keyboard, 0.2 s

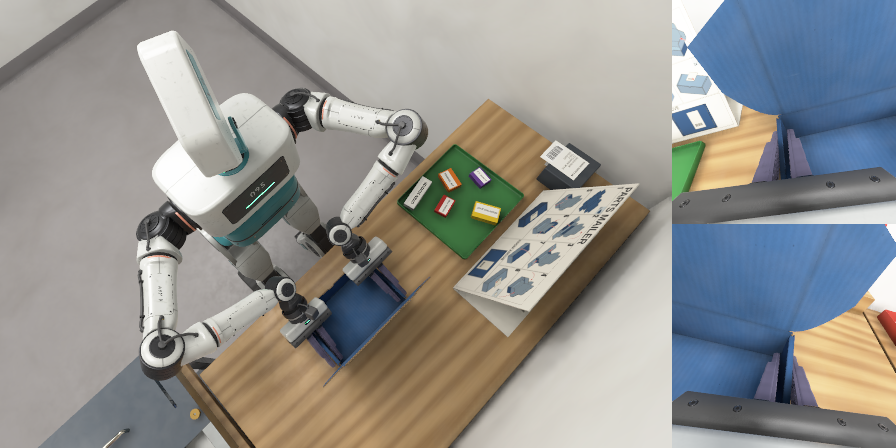R -102 1181 59, 46 65 -60, -70 -15 -70, 17. L 78 1165 228, 60 62 -51, -72 14 -67, 14. Base. Camera 1212, -8 93 35, 100 8 0

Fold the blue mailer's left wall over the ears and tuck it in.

R> x1 L> f8 x3
